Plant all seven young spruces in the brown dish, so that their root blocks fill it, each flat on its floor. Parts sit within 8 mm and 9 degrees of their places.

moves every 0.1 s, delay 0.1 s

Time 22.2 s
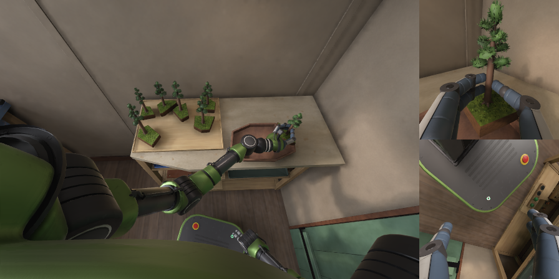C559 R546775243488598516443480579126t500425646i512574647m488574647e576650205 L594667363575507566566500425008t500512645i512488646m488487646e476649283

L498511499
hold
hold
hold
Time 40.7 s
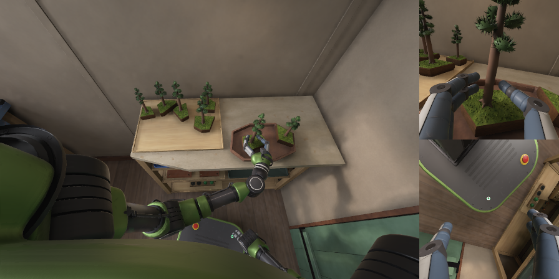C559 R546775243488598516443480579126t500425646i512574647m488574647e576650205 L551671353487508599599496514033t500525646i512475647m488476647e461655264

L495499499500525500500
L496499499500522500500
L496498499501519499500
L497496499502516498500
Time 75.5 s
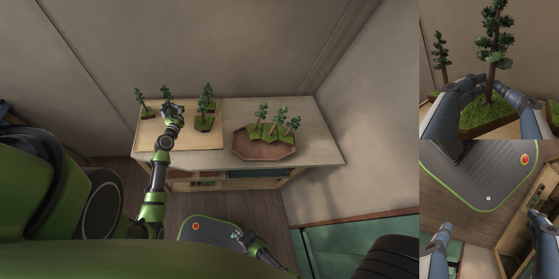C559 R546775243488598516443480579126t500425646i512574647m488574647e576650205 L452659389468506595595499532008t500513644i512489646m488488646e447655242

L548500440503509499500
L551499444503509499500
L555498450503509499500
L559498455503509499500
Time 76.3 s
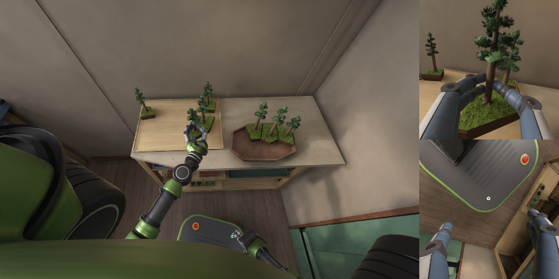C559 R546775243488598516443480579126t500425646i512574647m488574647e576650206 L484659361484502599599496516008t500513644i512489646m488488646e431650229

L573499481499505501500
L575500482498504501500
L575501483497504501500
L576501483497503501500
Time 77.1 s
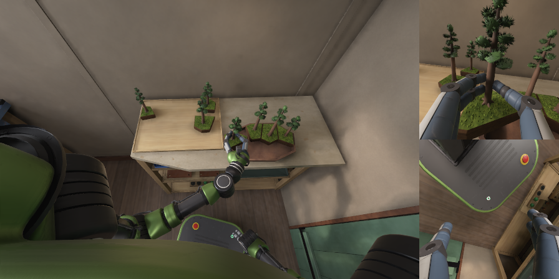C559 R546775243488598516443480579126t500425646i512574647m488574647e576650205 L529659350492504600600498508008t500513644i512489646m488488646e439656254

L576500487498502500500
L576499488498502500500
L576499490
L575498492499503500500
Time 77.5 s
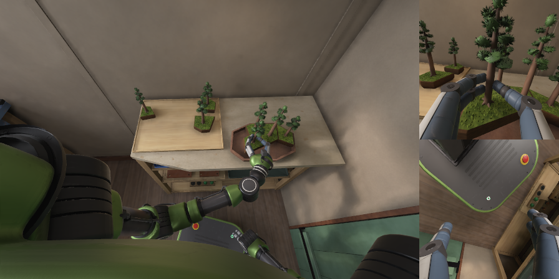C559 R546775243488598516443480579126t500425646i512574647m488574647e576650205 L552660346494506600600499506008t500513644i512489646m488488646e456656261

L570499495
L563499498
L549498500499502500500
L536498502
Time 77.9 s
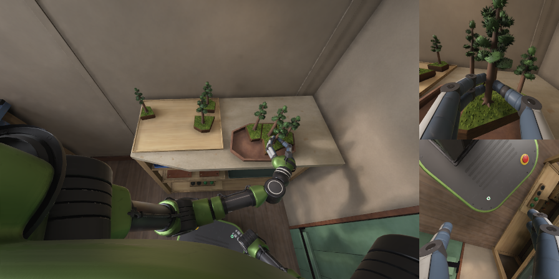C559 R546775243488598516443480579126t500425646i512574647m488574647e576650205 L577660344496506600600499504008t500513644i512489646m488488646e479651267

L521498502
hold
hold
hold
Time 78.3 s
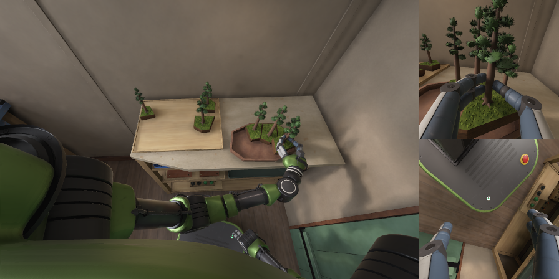C559 R546775243488598516443480579126t500425646i512574647m488574647e576650205 L584660345497507600600500503008t500513644i512489646m488488646e484648268

L499499499
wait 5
L498498499
hold
hold
L498499499
hold
hold
L498500500499499500500
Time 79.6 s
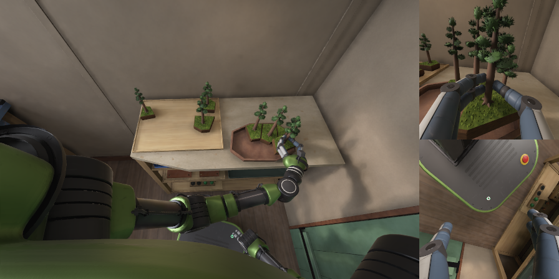C559 R546775243488598516443480579126t500425646i512574647m488574647e576650205 L584660345497507600600500503008t500513644i512489646m488488646e484649268

L498503500498498499500
L498507500
L498511500
L499514499500499500500
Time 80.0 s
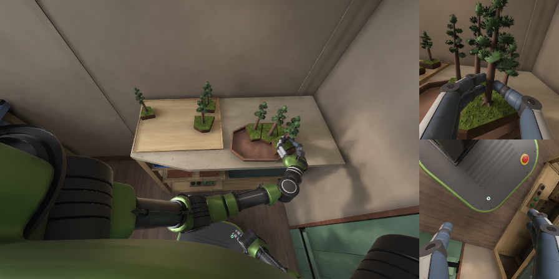C559 R546775243488598516443480579126t500425646i512574647m488574647e576650205 L584661345496509600600499505008t500513644i512489646m488488646e485648268

L499516499
L499518499
L499517499
L499514499
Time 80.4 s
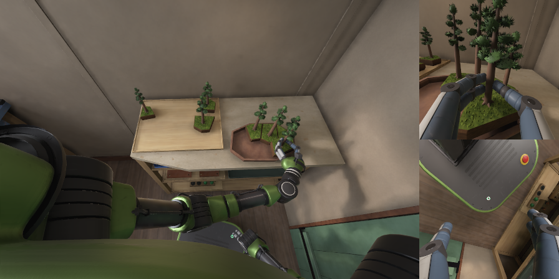C559 R546775243488598516443480579126t500425646i512574647m488574647e576650205 L583667345495509599600499505008t500513644i512489646m488488646e486648268

L499511499
hold
hold
hold
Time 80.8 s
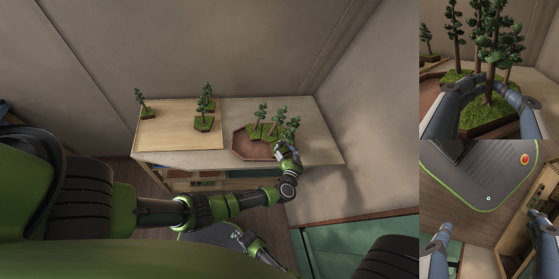C559 R546775243488598516443480579126t500425646i512574647m488574647e576650205 L584670345495509599600499505008t500513644i512489646m488488646e487647268

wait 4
L499500500t500493497i500507497m500507497
Lt500499500i500501500m500501500
Lt500501500i500498500m500498500
Lt500502500i500497500m500497500
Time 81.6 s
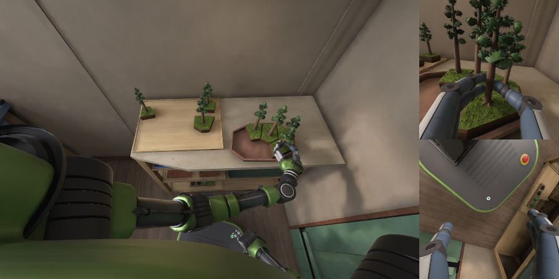C559 R546775243488598516443480579126t500425646i512574647m488574647e576650206 L584670345495509599600499505012t500515645i512487647m488486647e487647268

Lt500504500i500496500m500496500
Lt500509500i500491500m500492500
L498499499t500509500i500490500m500491500
hold
Lt500503501
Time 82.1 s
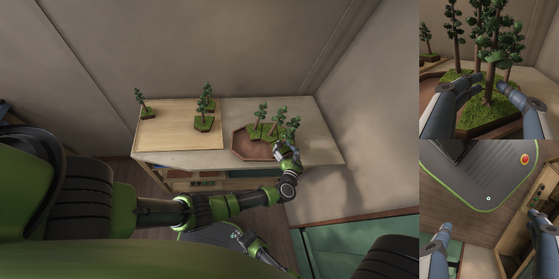C559 R546775243488598516443480579126t500425646i512574647m488574647e576650205 L584671345495509599600499505026t500522645i512480647m488479647e487647268

hold
hold
hold
L500498491
L499498482
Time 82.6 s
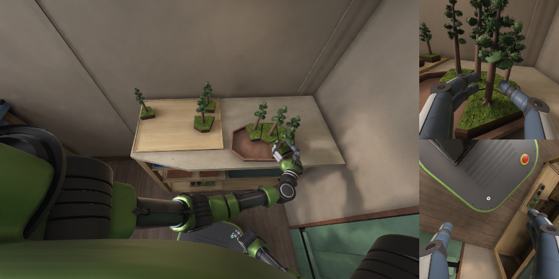C559 R546775243488598516443480579126t500425646i512574647m488574647e576650205 L583670345495509599600499505033t500526646i512476647m488476647e487647268

L497498475
L491499474500498500500
L477501478500495500500
L462504485501492501500
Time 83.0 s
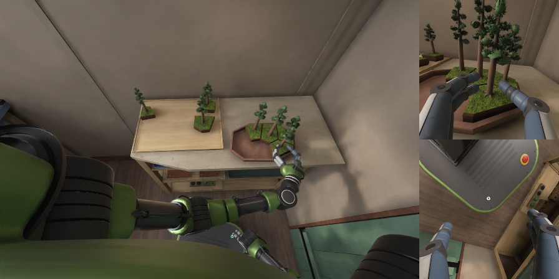C559 R546775243488598516443480579126t500425646i512574647m488574647e576650206 L582670338493509599600499507033t500525646i512476647m488476647e484649265

L446504497501488501500
L436503508501485501500
L432501520501483500500
L431500529501482500500
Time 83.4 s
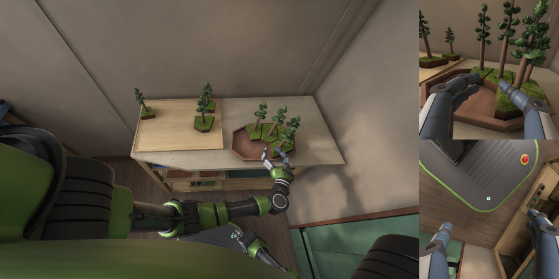C559 R546775243488598516443480579126t500425646i512574647m488574647e576650206 L564671338480508598598500520033t500525646i512476647m488476647e475652264

L432499535501481500500
L433498538501481500500
L433498539501481500500
L433497540501482500500
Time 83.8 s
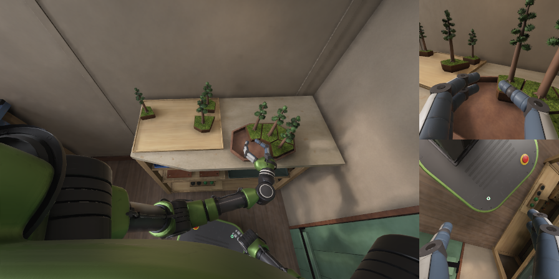C559 R546775243488598516443480579126t500425646i512574647m488574647e576650205 L543671350462507592592500538033t500525646i512476647m488476647e467654265

L433497540501482500500
L434497540500482500500
L433497539500482500500
L434497538500482500500
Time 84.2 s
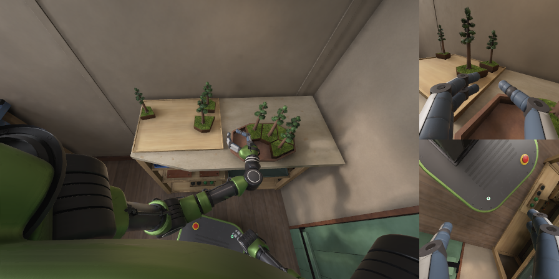C559 R546775243488598516443480579126t500425646i512574647m488574647e576650205 L526671360447507584585500553033t500525646i512476647m488476647e464655266

L437497536500483500500
L444498532500484500500
L455498526500488500500
L466498519500491500500
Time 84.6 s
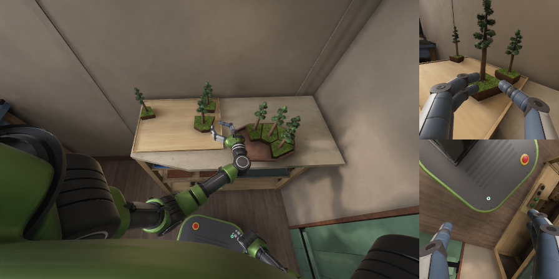C559 R546775243488598516443480579126t500425646i512574647m488574647e576650205 L507670371433507574574500567033t500525646i512476647m488476647e462655268

L479499511
hold
hold
hold
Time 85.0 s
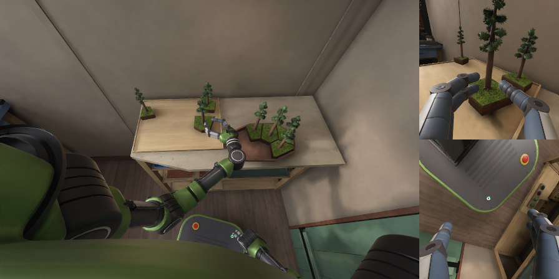C559 R546775243488598516443480579126t500425646i512574647m488574647e576650205 L500670375429507570570500572033t500525646i512476647m488476647e461655269

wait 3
L492500506
L486500512
L479501518
L477501520
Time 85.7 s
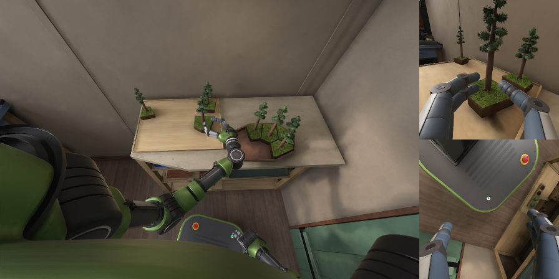C559 R546775243488598516443480579126t500425646i512574647m488574647e576650205 L498670376428507570570500572033t500525646i512476647m488476647e461655269

L480501517
L486501512
L492500506
hold
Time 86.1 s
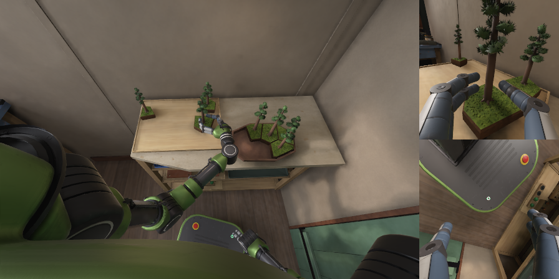C559 R546775243488598516443480579126t500425646i512574647m488574647e576650205 L492671382428507570570500572033t500525646i512476647m488476647e460655270

hold
hold
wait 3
Lt500494500i500505500m500505500
hold
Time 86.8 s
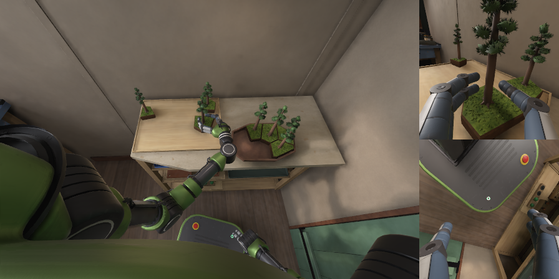C559 R546775243488598516443480579126t500425646i512574647m488574647e576650205 L492671383429507570570500572031t500524646i512476647m488476647e459655270

Lt500494500i500505500m500505500
Lt500494500i500505500m500505500
Lt500494500i500505500m500505500
Lt500494500i500505500m500505500
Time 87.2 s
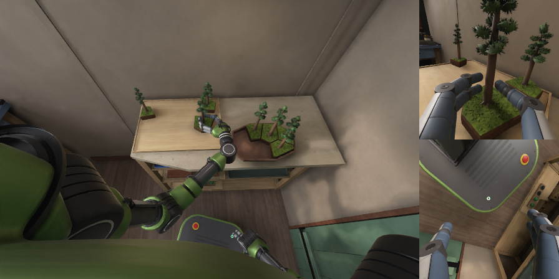C559 R546775243488598516443480579126t500425646i512574647m488574647e576650205 L492671383429507570570500572017t500516646i512483647m488483647e459655270

Lt500494500i500505500m500505500
L499500499500499500500t500499499i500505500m500505500
Lt500497499i500501500m500502500
Lt500491496i500505497m500506497
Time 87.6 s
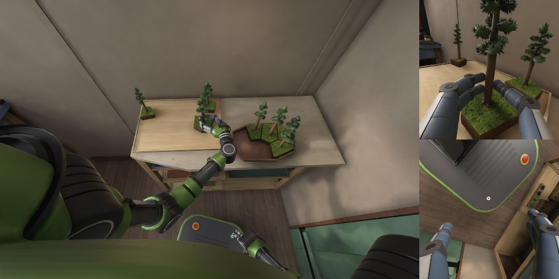C559 R546775243488598516443480579126t500425646i512574647m488574647e576650205 L491671383428507569569500572013t500515646i512486647m488485647e460655270

Lt500484493i500509495m500510495
Lt500480491i500513495m500513494
hold
Lt500482492m500513495
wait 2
L494495503501502500500
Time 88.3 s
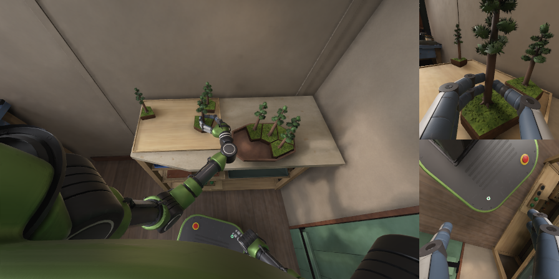C559 R546775243488598516443480579126t500425646i512574647m488574647e576650205 L491671383428507569569500572010t500513645i512487646m488486646e460655270

L487491508501504500500
L474491516501508501500
L463492522501512501500
L460496520501515501500
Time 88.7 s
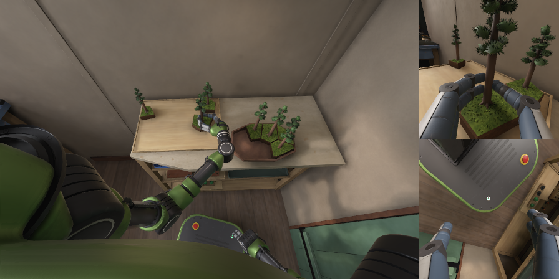C559 R546775243488598516443480579126t500425646i512574647m488574647e576650205 L489669385430507571571500570010t500513645i512487647m488486647e458655269

L464497513501517500500
L474498502502519500500
L483497493503521499500
L489497488503524500500
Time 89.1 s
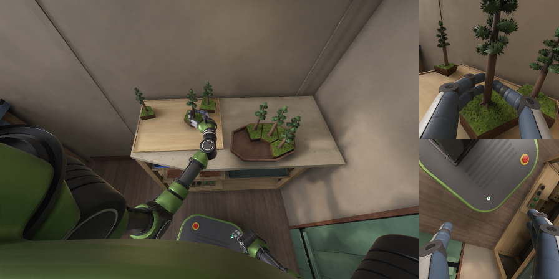C559 R546775243488598516443480579126t500425646i512574647m488574647e576650205 L478669390445506583584499555010t500513645i512487647m488485647e449656259

L492496486503525500500
L497496488502524500500
L502498490500521500500
L510499492498519501500t500484492i500513494m500515494
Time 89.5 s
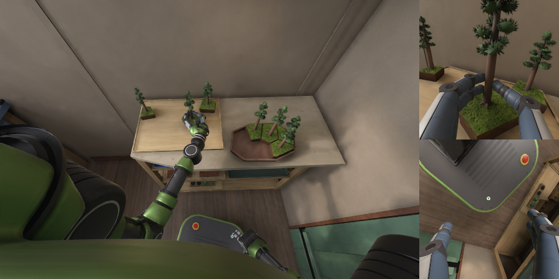C559 R546775243488598516443480579126t500425646i512574647m488574647e576650205 L476668388465504594594498535010t500513645i512487647m488485647e445656250

L517501493496517502500
L521504493496515501500
L518506495498510501500
L512507496499506500500
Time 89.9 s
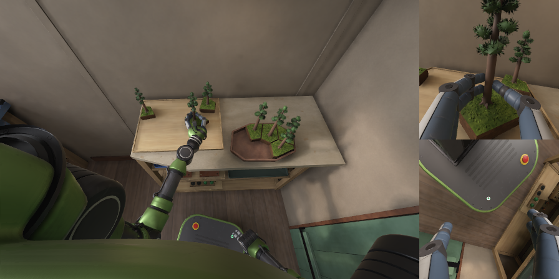C559 R546775243488598516443480579126t500425646i512574647m488574647e576650205 L480668386484506598599500516010t500513645i512487646m488485647e444656247

L506505498500503500500
L502502499
hold
hold
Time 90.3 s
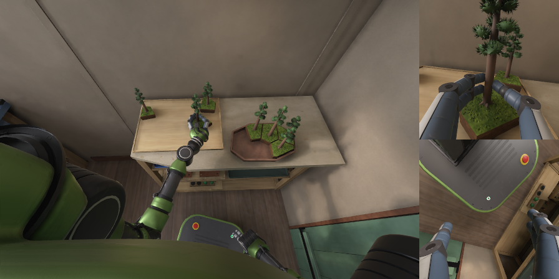C559 R546775243488598516443480579126t500425646i512574647m488574647e576650205 L484670385489507599599500511010t500513645i512487646m488486647e444656247

hold
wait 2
L500500499t500491497i500508497m500508497
Lt500499500i500501500m500501500
Lt500501500i500499500m500499500
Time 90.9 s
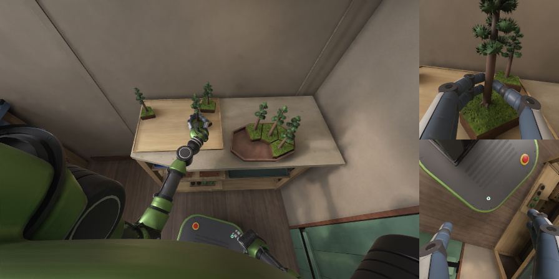C559 R546775243488598516443480579126t500425646i512574647m488574647e576650205 L483671385489507599599500511010t500513645i512486646m488485647e444656247

Lt500502500i500498500m500498500
Lt500503499i500497499m500497499
Lt500508500i500493500m500493500
Lt500510500i500491500m500492500
Li500494500m500494500
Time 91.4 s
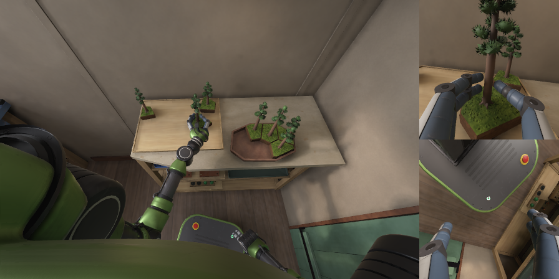C559 R546775243488598516443480579126t500425646i512574647m488574647e576650205 L484671385489507599599500511022t500519645i512480646m488480647e444656247

Li500497500
Li500499500
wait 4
L500500500
L501500500
hold
hold
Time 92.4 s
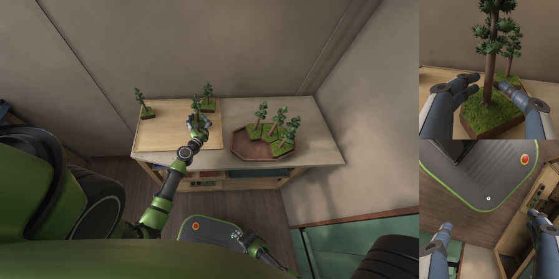C559 R546775243488598516443480579126t500425646i512574647m488574647e576650205 L484671385489507599599500511033t500525645i512476646m488475647e444656247

hold
hold
L500500499499498499500
L500500500499495498500
L500500500499492497500
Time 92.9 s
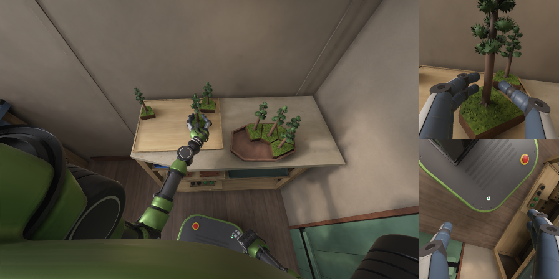C559 R546775243488598516443480579126t500425646i512574647m488574647e576650205 L484671385488507599599499512033t500525645i512476646m488475647e444656247

L501499500500491497500
L502497499502490497500
L501499499501489498500
L502500500501485499500
